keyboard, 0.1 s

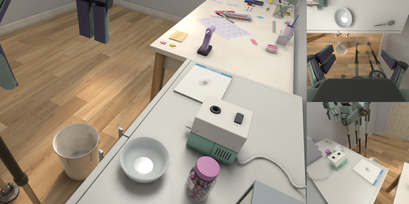R -98 143 226, 0 100 0, -46 0 -89, 120. Camera 1239, 7 67 74, 99 -10 0

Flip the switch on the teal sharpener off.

-
